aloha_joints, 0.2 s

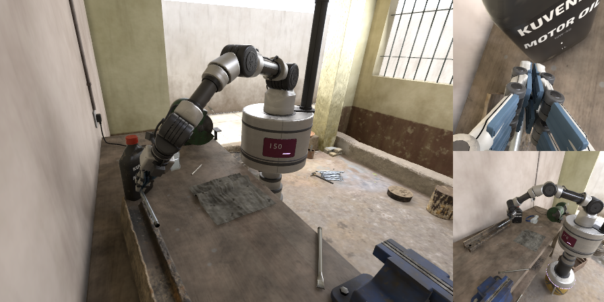R joints 34 72 55 -47 54 -33, 497 -501 979, -22 -57 -80, -51 76 -40, 2. Torso joints 189. Camera 1143 -194 1392, -91 -4 -41, -5 100 2
[0.597, 1.252, 0.957, -0.816, 0.946, -0.582, 0.02, 0.189]

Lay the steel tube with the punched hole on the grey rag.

[0.564, 1.126, 1.183, -0.854, 0.863, -0.579, 0.00, 0.189]
